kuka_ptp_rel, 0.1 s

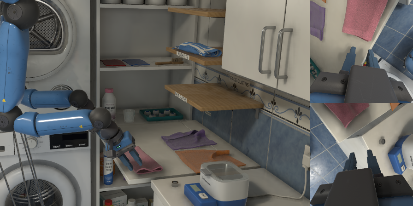R joints 25 -16 115 18 -69 -98, 440 -316 83, 58 4 -82, 78 -34 53, 29. L joints -43 -8 107 -25 -72 -35, 433 6 73, 59 -1 -81, -80 -16 -58, 29. Torso joints 804. Base. Camera -9 -1657 677, 35 90 -25, 94 -35 3

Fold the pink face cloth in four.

R: PTP_REL {A1 0.05, A2 0.19, A3 0.06, A4 0.10, A5 -0.48, A6 0.55}
L: PTP_REL {A1 0.18, A2 0.18, A3 0.09, A4 0.36, A5 -0.47, A6 0.05}
